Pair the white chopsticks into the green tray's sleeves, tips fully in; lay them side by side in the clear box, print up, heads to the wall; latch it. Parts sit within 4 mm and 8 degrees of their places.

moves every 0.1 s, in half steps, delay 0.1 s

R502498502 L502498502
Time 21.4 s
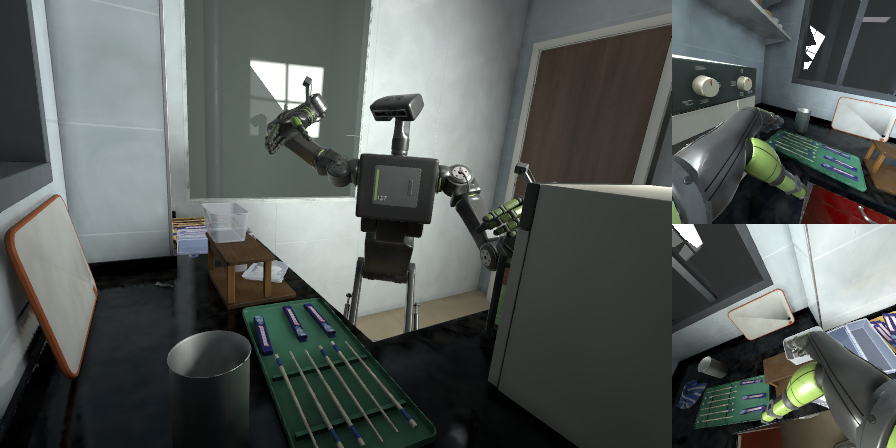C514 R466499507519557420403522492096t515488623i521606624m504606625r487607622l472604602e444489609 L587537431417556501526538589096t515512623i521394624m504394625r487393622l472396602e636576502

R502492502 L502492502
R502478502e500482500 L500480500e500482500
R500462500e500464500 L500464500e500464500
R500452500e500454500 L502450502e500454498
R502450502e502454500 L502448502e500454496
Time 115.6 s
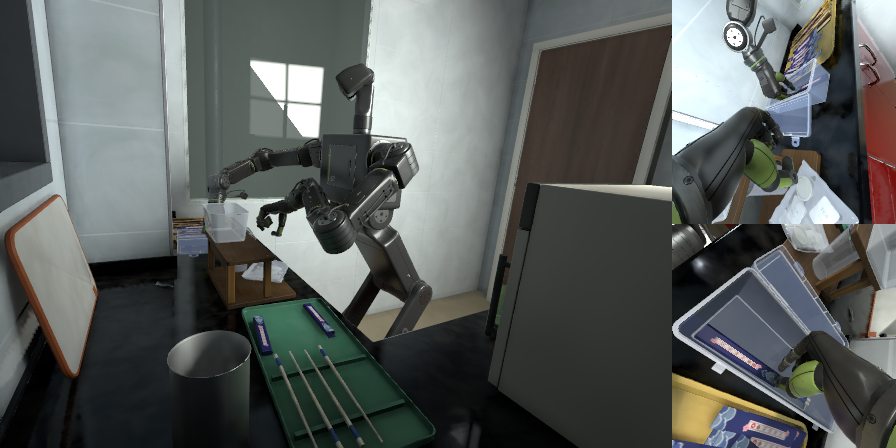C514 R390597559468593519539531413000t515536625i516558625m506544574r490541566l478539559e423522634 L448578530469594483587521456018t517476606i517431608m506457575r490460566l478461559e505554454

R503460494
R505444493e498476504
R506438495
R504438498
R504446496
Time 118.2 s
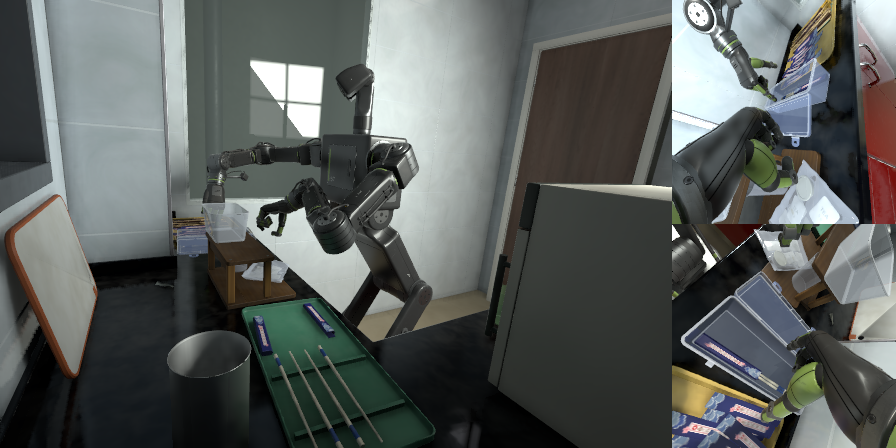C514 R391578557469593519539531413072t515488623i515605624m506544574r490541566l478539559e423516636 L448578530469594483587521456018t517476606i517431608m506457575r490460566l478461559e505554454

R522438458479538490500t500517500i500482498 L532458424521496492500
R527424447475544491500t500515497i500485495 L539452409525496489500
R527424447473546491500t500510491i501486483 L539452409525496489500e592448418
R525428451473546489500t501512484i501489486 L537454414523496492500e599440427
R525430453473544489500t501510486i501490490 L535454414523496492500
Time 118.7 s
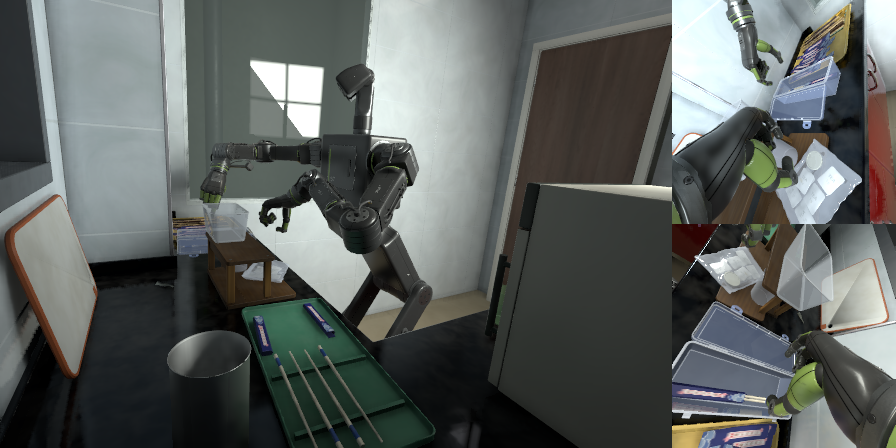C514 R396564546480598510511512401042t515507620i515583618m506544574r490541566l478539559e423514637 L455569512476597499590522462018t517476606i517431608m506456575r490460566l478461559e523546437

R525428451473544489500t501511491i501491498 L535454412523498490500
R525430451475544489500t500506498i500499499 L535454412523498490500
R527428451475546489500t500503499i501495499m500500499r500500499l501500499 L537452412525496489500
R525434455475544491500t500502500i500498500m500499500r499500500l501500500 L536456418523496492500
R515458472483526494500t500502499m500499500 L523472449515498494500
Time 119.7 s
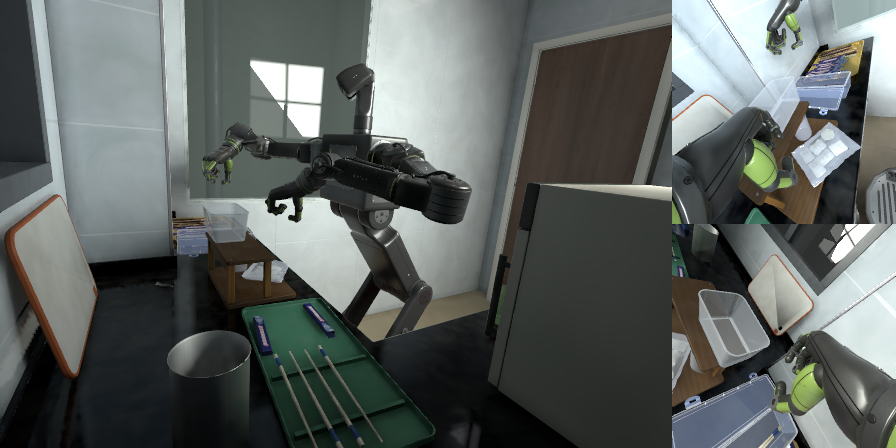C514 R405540528492598484458483411019t517523606i517568607m506544574r490540566l479539559e421510633 L468554483486596526594521472018t517476606i517431608m506456575r490460566l478461559e562525425

Rt501501501i500502501m500500501r500500501l500500501
L504498500
hold
hold
hold
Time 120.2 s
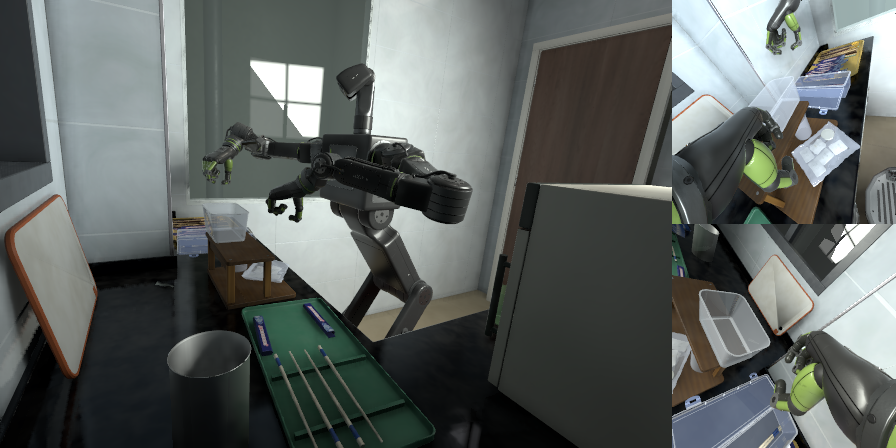C514 R405540528492598485458483411017t517525607i517569608m506544574r490540567l478539560e421510633 L468554483486596526594521472018t517476606i517431608m506456575r490460566l478461559e562524425

Le498510502
Le498526504
Le495542509
Le491550513
L502498502e490552515
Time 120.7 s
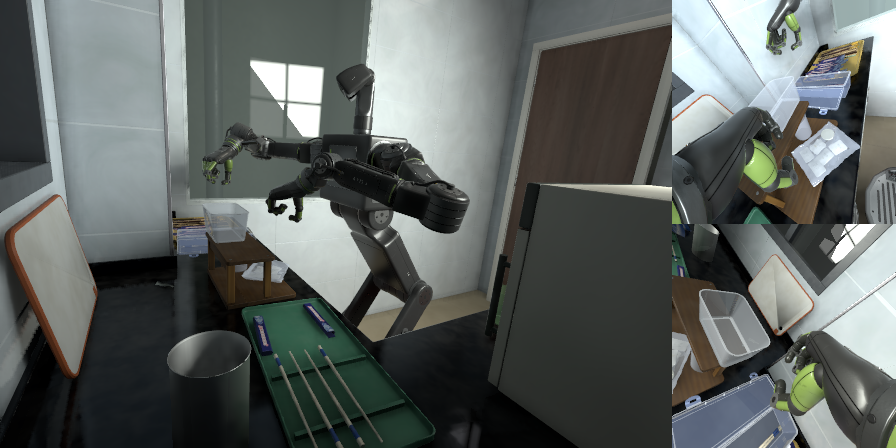C514 R405540528492599485458483411017t517525607i517569608m506544574r490540567l478539560e421510633 L468554483486596526594521472018t517476606i517431608m506456575r490460566l478461559e561532427

Le488554517
Le486558522
Le483562526
Le477564531
L502500502e473566535
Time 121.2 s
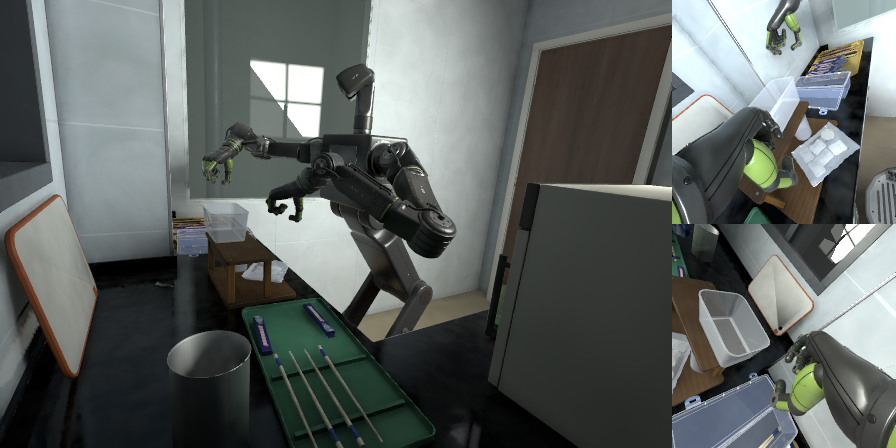C514 R405540528492598485458483411017t517525607i517569608m506544574r490540567l478539560e421510633 L468554483486596526594521472018t517476606i517431608m506456575r490460566l478461559e558545431

Re500492502 Le472562539
Le479542528
hold
hold
hold
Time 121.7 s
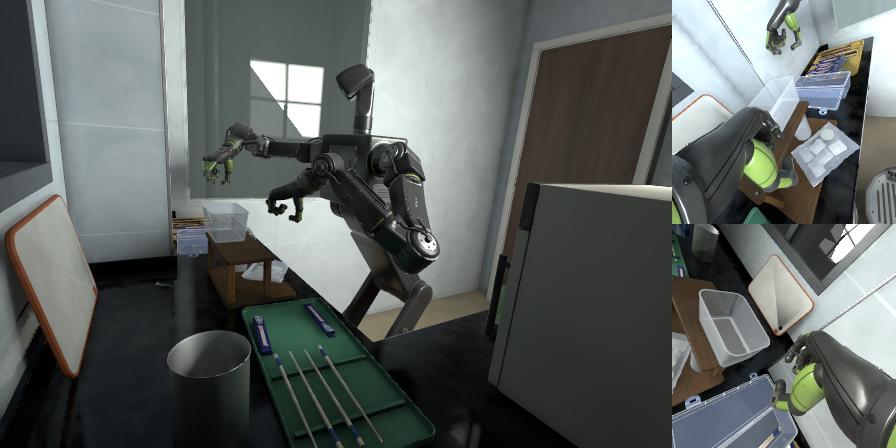C514 R405540528492599485458483411017t517525607i517569608m506544574r490540567l478539560e421509633 L468554483486596526594521472018t517476606i517431608m506456575r490460566l478461559e553558439

B500501504
B501505516
B501511533
B502516548
B502519559
B502521565
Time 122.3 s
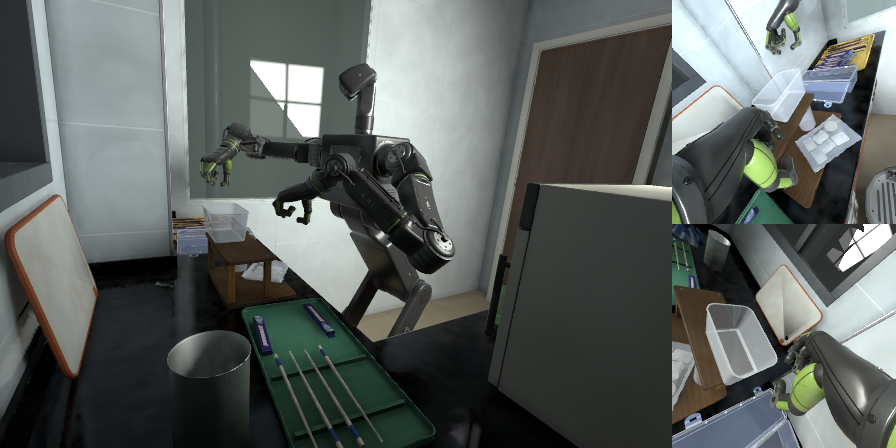C514 R411540510494598484468483407017t517525607i517569608m506544574r490540567l478539560e414509612 L479554472483596524596521483018t517476606i517431608m506456575r490460566l478461559e572558438

B502521566
L503496506500500500500 B502520562
B502517553
B502512539
B501507523
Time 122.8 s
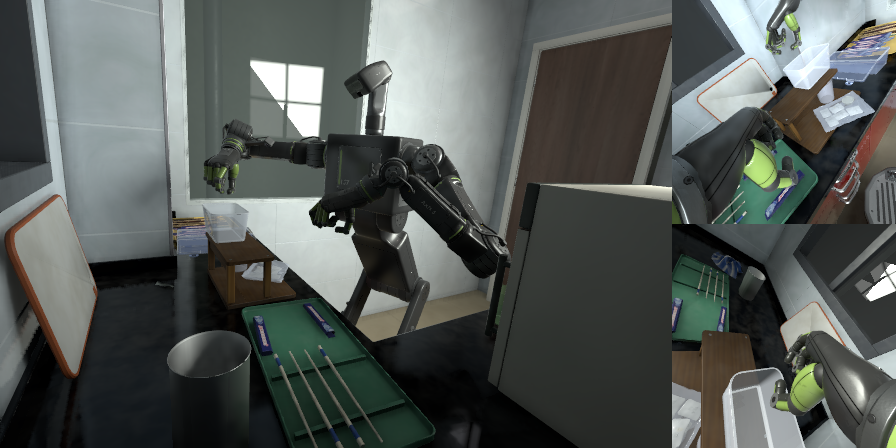C514 R430540475498599483490483402017t517525607i517569608m506544574r490540567l478539560e409509578 L504554454478596520598521505018t517476606i517431608m506457575r490460566l478461559e600558441

hold
hold
hold
hold
hold
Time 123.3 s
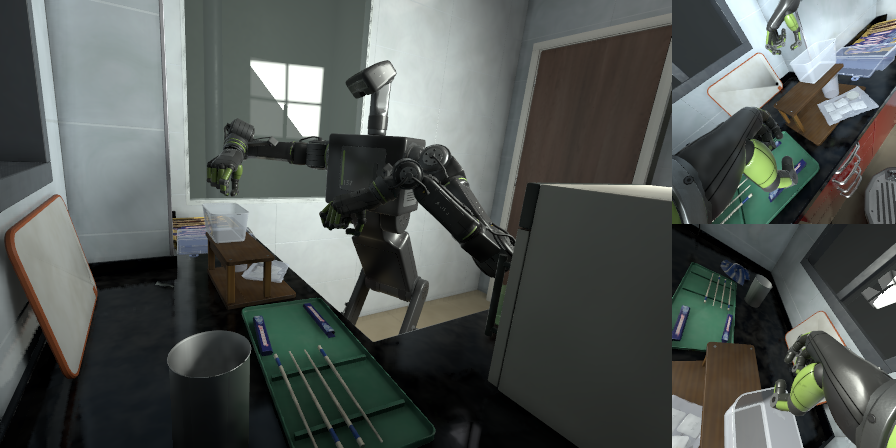C514 R431540472498598483492483402017t517525607i517569608m506544574r490540567l478539560e409509576 L507554453478596519598521508018t517476606i517431608m506456575r490460566l478461559e602558441

hold
hold
hold
R539514484498522498500 L506514461499494494500t499503500i499496500
R577528464498544498500 L512530418499490486500t498512506i498486508
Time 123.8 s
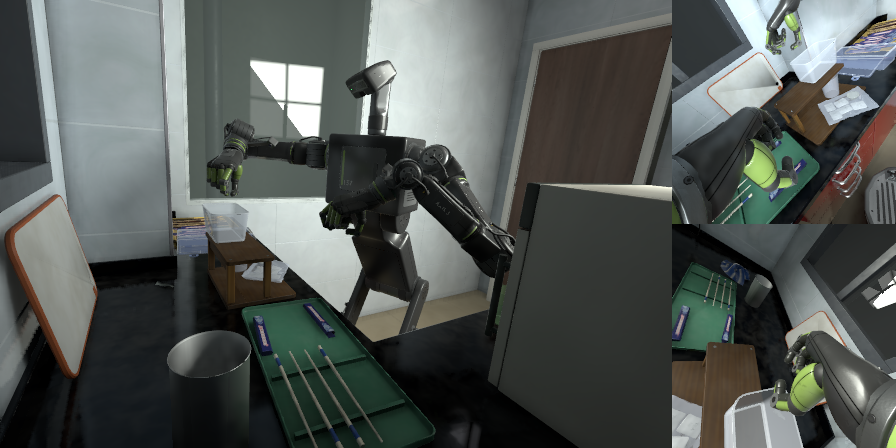C514 R432540472498599483492483402017t517525607i517569608m506544574r490540567l478539560e409509576 L507554452478596519598521508018t517476606i517431608m506456575r490460566l478461559e602558441

R594532454496552498500 L516538400500488484500t497516513i498483513
R594530452494552499500 L518538400500486484500t498513512
R590530454494552499500 L516536404498486484500t498507507
R590530458494552499500e556516327 L514534406496486484500t499501502
R590530458494554499500e575516333 L514536406498486484500t499500501
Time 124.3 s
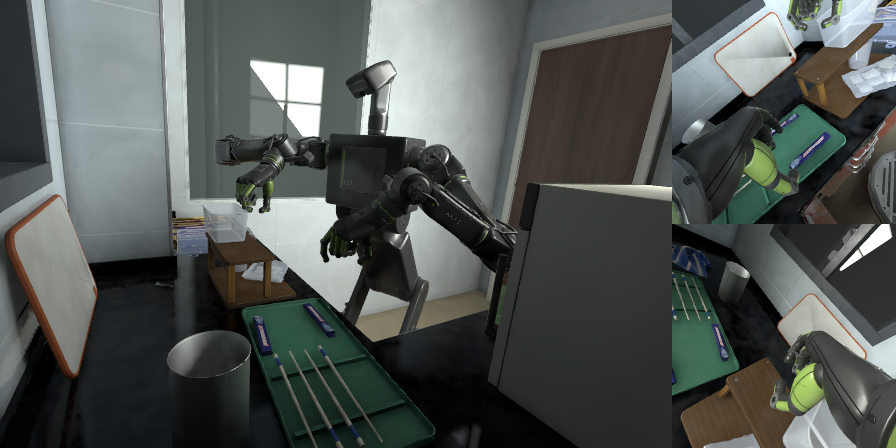C514 R454549460493598481449480416017t517525607i517569608m506544574r490540567l478539560e412514541 L511564427490598518598507519043t514493619i515413621m506456575r490460566l478461559e603554439

R590530456494552501500e596502343 L512536406498488484500t501501501
R588538455496546498500e601484369 L512536406498488484500
R580544453500540496500e603474393 L512534406498486482500
R570554454503530492500e592478420 L512534406496486482500
R559562454505520487500e577494444 L511534410496488484500
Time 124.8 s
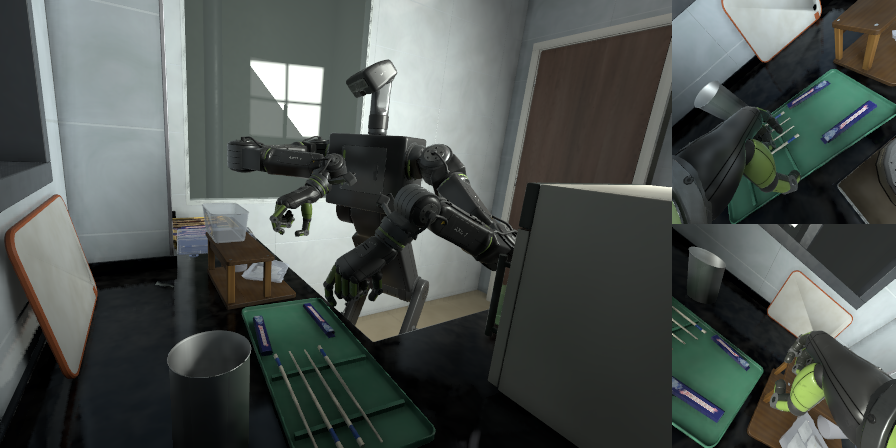C514 R478559448486597482418478448017t517525607i517569608m506544574r490540567l478539560e437512502 L515574400504598517595491531044t515494620i515413621m506456575r490460566l478461559e597550434

R551568450506510483500e555538466 L509530415497488486500
R543574449508502479500e542574481 L508528425497490486500
R541576451508500479500e539590492 L505518451497492490500
R539576452508498479500e544576493 L501506476
R539578454508498479500e548560493 L501502492498498498500
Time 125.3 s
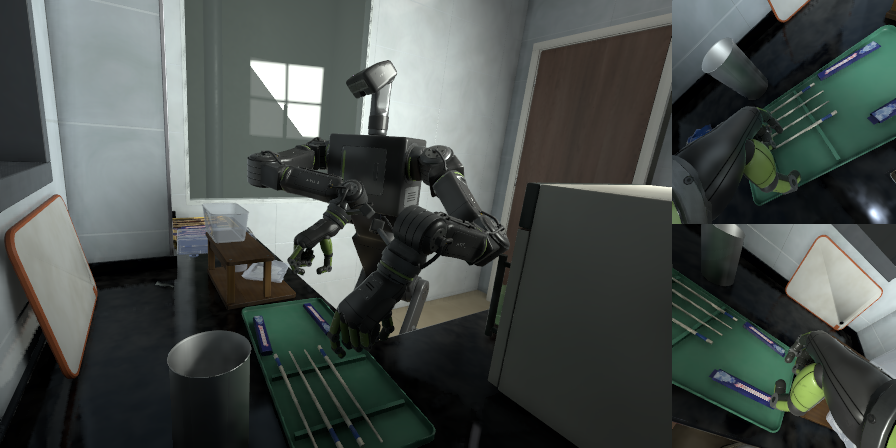C514 R493579434499600490411495456017t518525607i517569608m506544574r490540567l478539560e453524493 L518583378514597518589480540044t515494621i515413621m506456575r490460566l478461559e586546430

R536574456506498481500e552562497
R521568474503498488500e539558504
R505558491e521538506
R498536500e511524505
R498516502500500498500e509520505 L498496504
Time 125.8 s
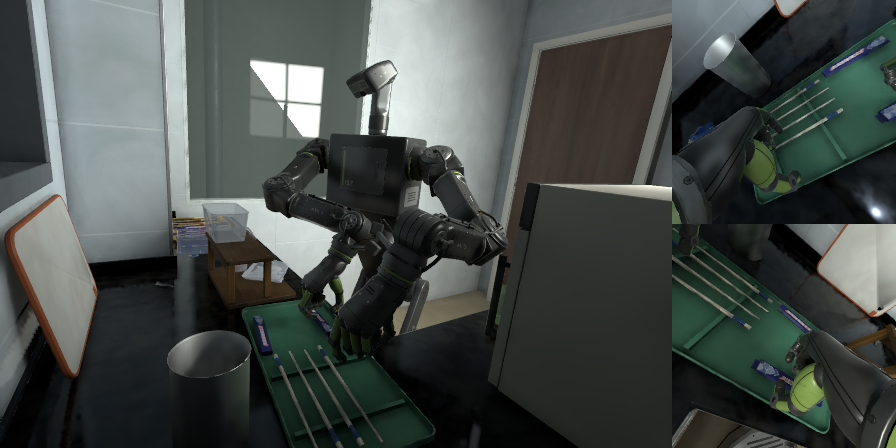C514 R501599425512599496411509455017t518525607i517569608m506544574r490540567l478539560e464538493 L519583377515597517589479541044t515494621i515413621m506456575r490460566l478461559e585546429

R500504502
hold
hold
hold
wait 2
R496496504 L496494504
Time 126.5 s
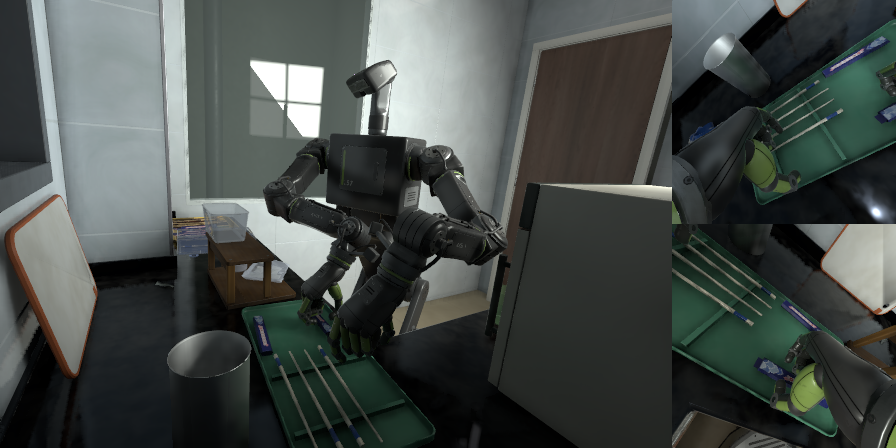C514 R501601425513599496411510455017t518525607i517569608m506544574r490540567l478539560e464541494 L518583377515597517589479541044t515494621i515413621m506456575r490460566l478461559e585546429

R494496505
hold
hold
hold
R502506504500502500500
R503512506500504500500
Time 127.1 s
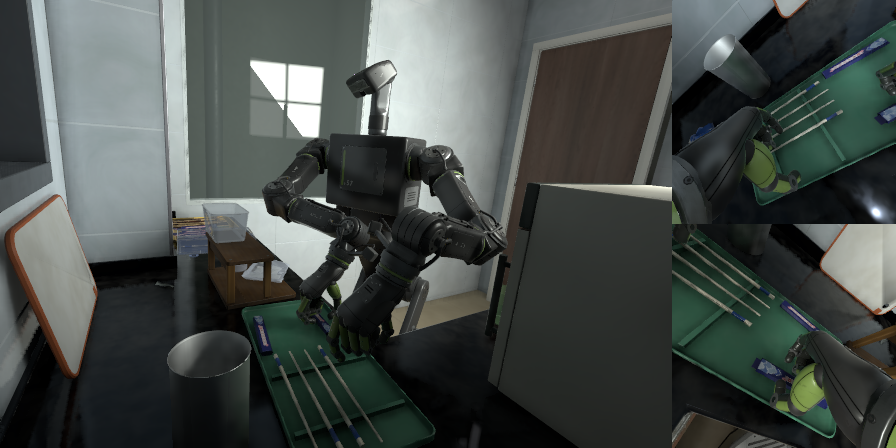C514 R500601425513599496411510455017t518525607i517569608m506544574r490540567l478539560e464541494 L518583377515597517589479541044t515494621i515413621m506456575r490460566l478461559e585546429

R501512506
R500508504
R500508502
R500508502
hold
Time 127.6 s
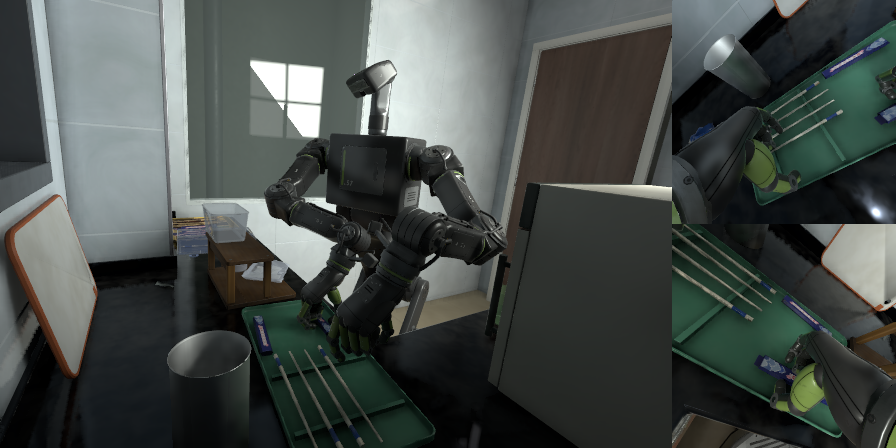C514 R500605425512599496410509456017t517525607i517569607m506544574r490540567l478539560e465543495 L518583377515597517589479541044t515494621i515413621m506456575r490460566l478461559e585546429

hold
Rt500506500i500496501
R500498504
Ri500496501
Ri500495500
Ri501495500
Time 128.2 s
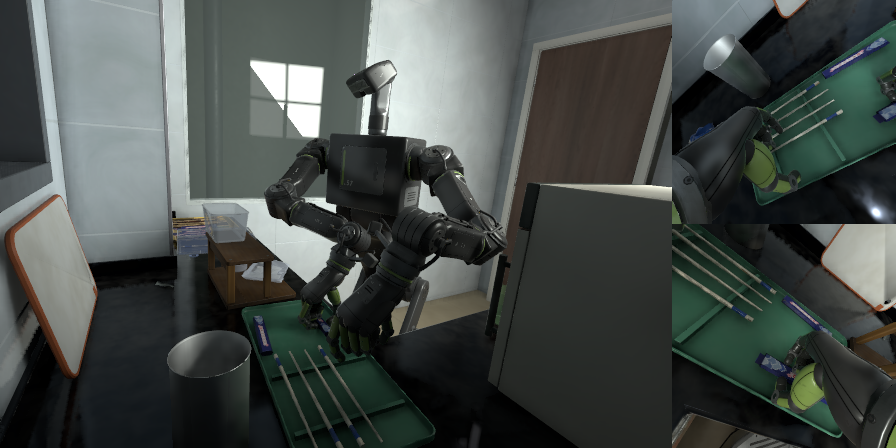C514 R500604425512599496411510456010t518530607i518565608m506544574r490540567l478539560e465543495 L518583377515597517589479541044t515494621i515413621m506456575r490460566l478461559e585546429

Rt500497499i500499500
Rt500500498i500498499m500500499r500500498l500500499 L500498502
Rt500502498i500498498m500500497r500500497l501500497
Rt500504499i500496499
Rt500504499i501496499m500500497r500500497l501501497
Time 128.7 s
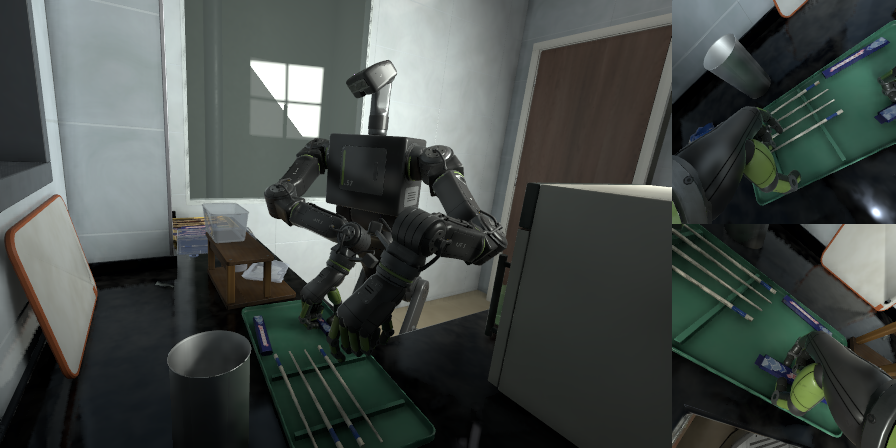C514 R500605425512599496411510456010t517529606i518563607m506544573r490540565l478539559e465543495 L518583377515597517589479541044t515494621i515413621m506456575r490460566l478461559e585546429

Rt500504499i501495499m500500497r500500497l501500497
R498498502t500506498i501494498m500500497
Ri501493498m500500497r500500497l500500498
R498496502m500500497l500500498
R498486502
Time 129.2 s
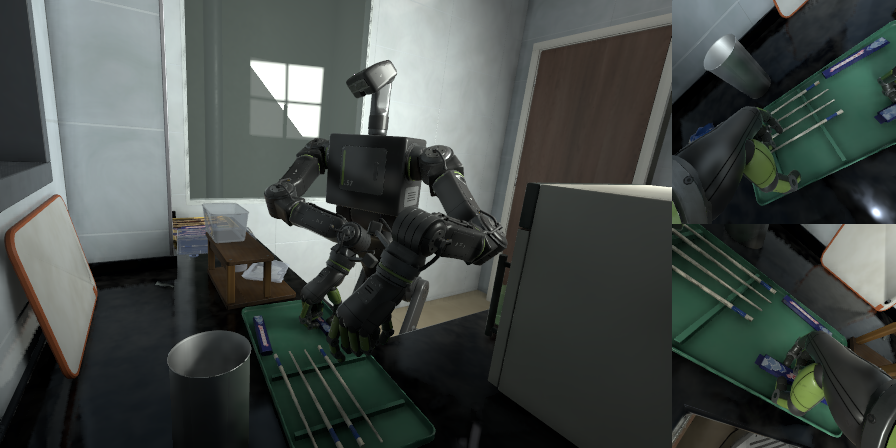C514 R500605425512599496411510456008t517530607i518562607m506544568r490540561l479539555e465543495 L518583377515597517589479541044t515494621i515413621m506456575r490460566l478461559e585546429

R500472502m500500497r500501497l500501498
R502450504498500502500
R503430506498498504500t501506496m500500497
R509414507495494513500e496456484
R511408507492490519500m500501498r500501499l500501499e502448480
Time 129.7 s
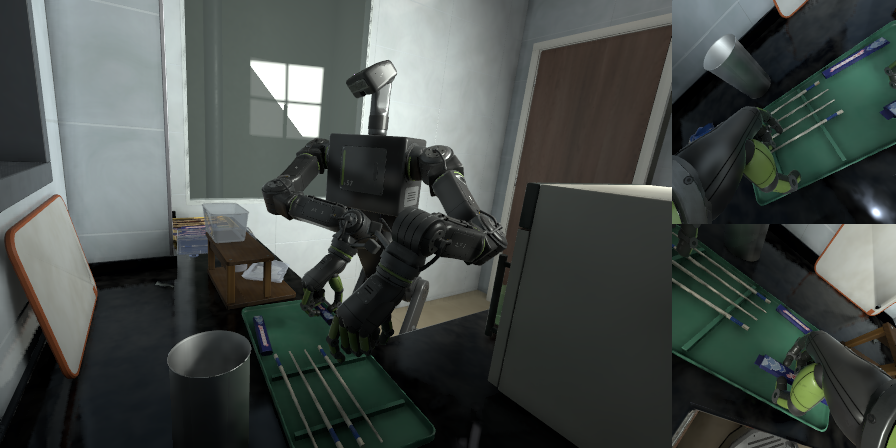C514 R501592426510599495411507455008t518530607i518562608m506544564r490541557l478540552e463536492 L518583377515597517589479541044t515494621i515413621m506456575r490460566l478461559e585546429

R492412501488486519500e485450490
R461426492486482516500e458456504
R430448483483480510500t500506497r499501499e434468521
R413470477482480504500e423480534
R409480473484480502500e426486540
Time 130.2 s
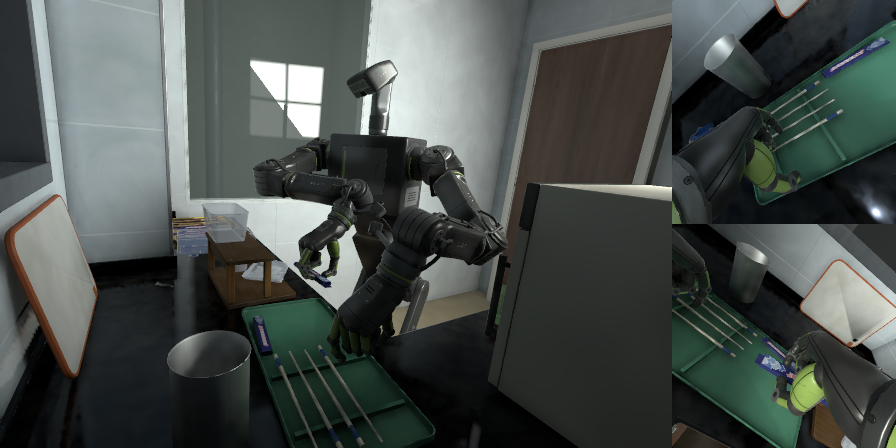C514 R493574423498599484418489444008t518530607i518562608m506545562r490542556l478541551e454527493 L518583377515597517589479541044t515494621i515413621m506456575r490460566l478461559e585546429

R409478471484478502500e430488544 L498500504
R409478473484478500500e431490549 L497516510503502494500
R407478474482480500500e437490551 L492532519506502485500
R405480472482480502500e445490550 L488536521506500483500
R407480474484480502500 L488532519505500485500
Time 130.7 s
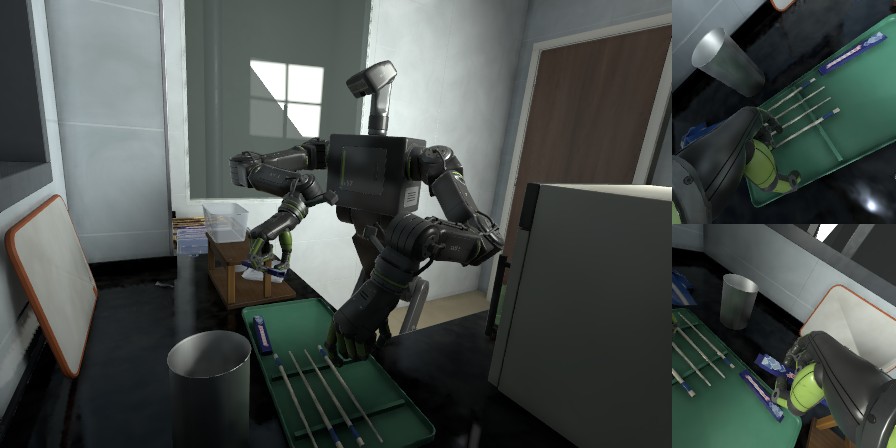C514 R468568414501595469431479431008t518530607i518562608m506545562r489542556l478541551e435523506 L517587379520596519588474540044t515494621i515413621m506456575r490460566l478461559e582546429

R413482475484480500500 L493522513503502492500
R425482478486484499500 L497510508502500496500
R448488487490490501500
R475492495494494501500
R490496499
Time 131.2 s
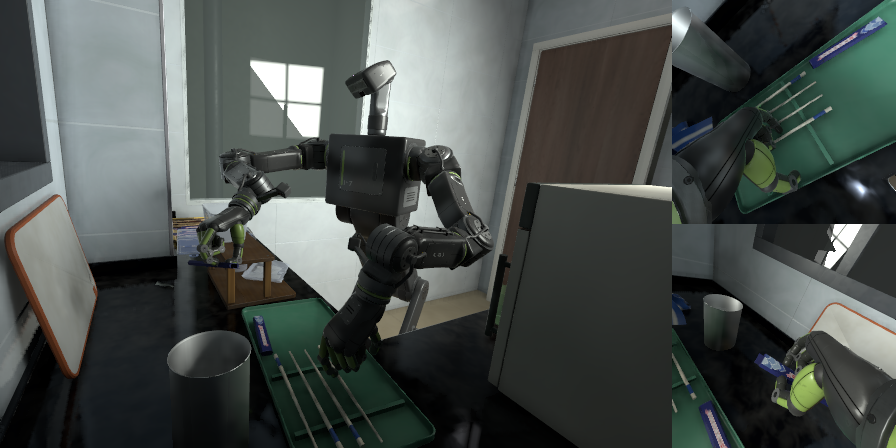C514 R446564406506591458443469424008t518530607i518562608m506545562r489542556l478541551e425522516 L515593381528594522585466539044t515494621i515413621m506456575r490460566l478461559e578547430

R496498500498500500500
R500498502
hold
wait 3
R502498504
hold
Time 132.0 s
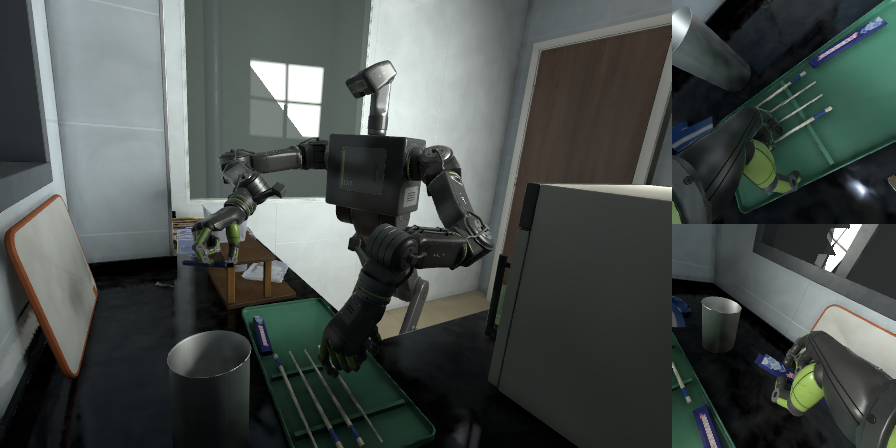C514 R446564406506590457443468424008t518530607i518562608m506545562r489542556l478541551e425522516 L516593381527594522585466539044t515494621i515413621m506456575r490460566l478461559e578547430

hold
hold
L497502506
R500498502 L495508509
L497510508
L501510506
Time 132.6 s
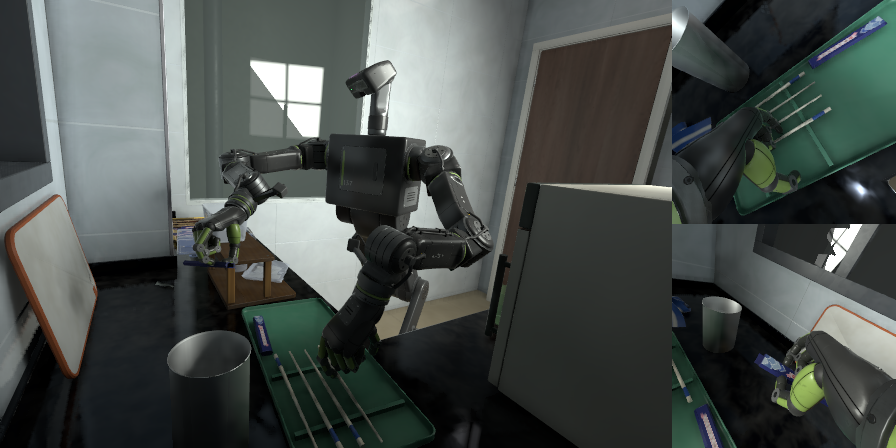C514 R446564406506590457443468424008t518530607i518562608m506545562r489542556l478541551e425523516 L515594382527594522586466539044t515494621i515413621m506456575r490460566l478461559e578548430

L500508504
L500508502
hold
hold
hold
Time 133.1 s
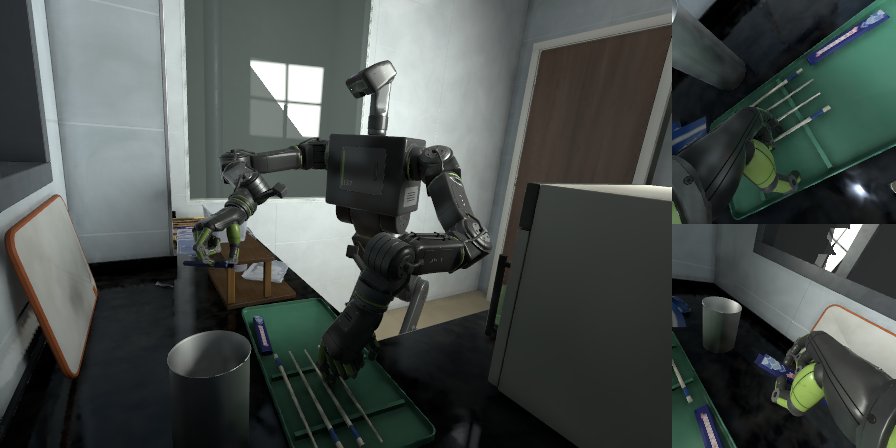C514 R446564406506590457444468424008t518530607i518562608m506545562r489542556l478541551e425523516 L515597382527594522585466539044t515494621i515413621m506456575r490460566l478461559e578549431

L500498504
L500500504
L500500502
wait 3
L500496504
L507496507
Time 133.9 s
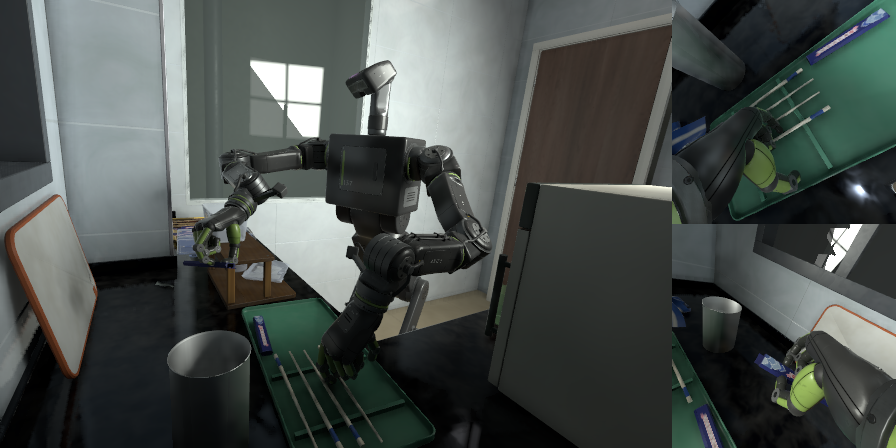C514 R446564406506590457443468424008t518530607i518562608m506545562r489542556l478541551e425523516 L515597382527594522586466539044t515494621i515413621m506456575r490460566l478461559e578549431

L515496508
L521496512
L522496514
L521498512
L521498512
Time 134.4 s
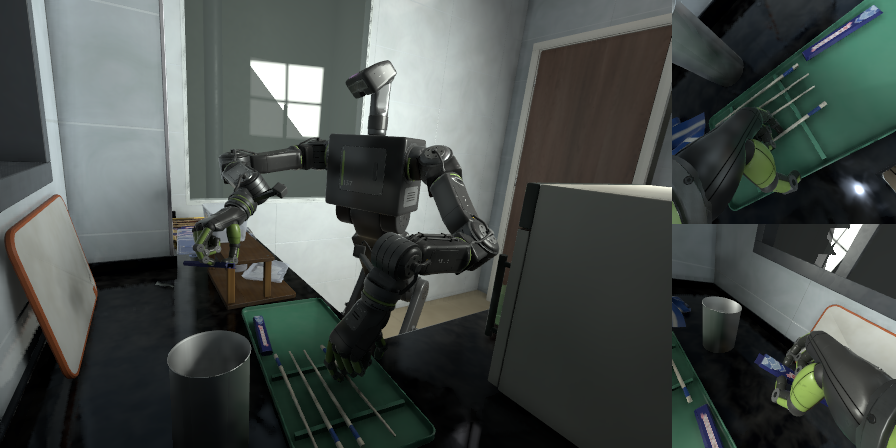C514 R446564406506590457444468424008t518530607i518562608m506545562r489542556l478541551e425523516 L519597384527594522585466539044t515494621i515413621m506456575r490460566l478461559e583550431

L521494512
L517490510
L509478507
L500466502
L496474500
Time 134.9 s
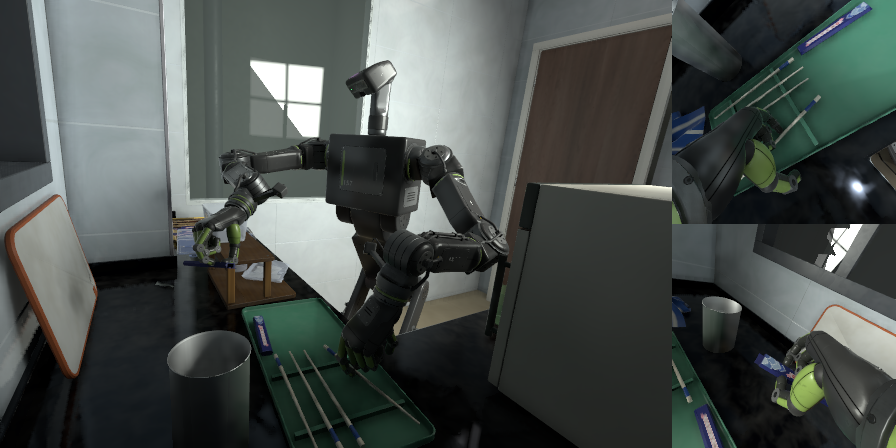C514 R446564406506590457443468424008t518530607i518562608m506545562r489542556l478541551e425523516 L524595386527594522585466539044t515494621i515413621m506456575r490460566l478461559e588550432

hold
hold
hold
L491498487489500509500t500498497i500504494
L483500468478500518500t501490489i501512487
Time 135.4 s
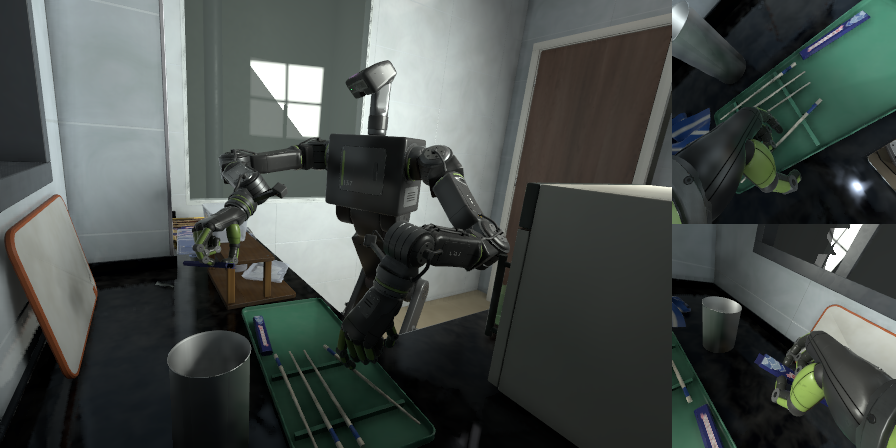C514 R446564406506590457443468424008t518530607i518562608m506545562r489542556l478541551e425523516 L523592386527594521586467539044t515494620i515413621m506456575r490460566l478461559e588549432

L480504462472500521500t501488487
L480504462472500521500t501490489i501509492
L480504462472500521500t501492495i501508498
L478504462472500523500t502490498i502512499
L478506464472500521500t501490499i501507500
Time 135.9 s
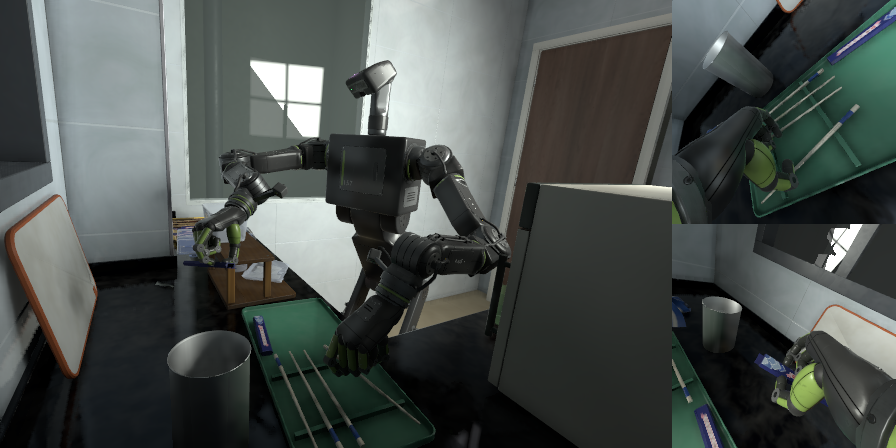C514 R446564406506590457444468424008t518530607i518562608m506545562r489542556l478541551e425523516 L516594372505600494590498544018t517477607i517432608m506456575r490460566l478461559e591554435

L478504464472500521500t501493500i501505500
L478504464472500521500t500496500i500502500
L480508466474500521500t499505500m500500499
L488514477481500514500t500502499i501505499m500500497r500500498l501500498
L495520490491500507500t500501500i499500500m499500500r500500501l501500500
